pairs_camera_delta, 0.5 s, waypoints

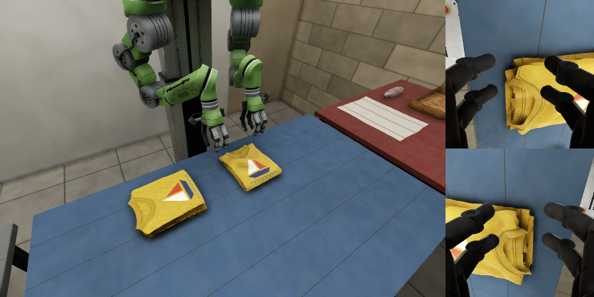R -27 -17 799, 12 87 48, -54 -35 77, 48, tips 18 -32 147, 18 32 147, -18 32 147, -18 -32 146. L 136 -85 881, 11 87 47, 54 35 -77, 48, tips 18 32 147, 18 -32 146, -18 -32 147, -18 32 147. Base. Camera 612, 2 -74 -67

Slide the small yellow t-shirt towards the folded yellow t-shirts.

R: position x=+1 y=-2 z=-4 rotation rx=+0.9 ry=-0.6 rz=+0.6 grip=+2 thumb thumb_x=+0 thumb_y=+0 thumb_z=+0 index index_x=+0 index_y=+1 index_z=+0 middle middle_x=+0 middle_y=+1 middle_z=+0 ring ring_x=+0 ring_y=-1 ring_z=+0 | L: position x=+2 y=-2 z=-3 rotation rx=+0.8 ry=-0.3 rz=+0.4 grip=+2 thumb thumb_x=+0 thumb_y=+1 thumb_z=+0 index index_x=+0 index_y=-1 index_z=+0 middle middle_x=+0 middle_y=-1 middle_z=+0 ring ring_x=+0 ring_y=+1 ring_z=+0 | base forward=+0 left=+0 turn_left=+0.0
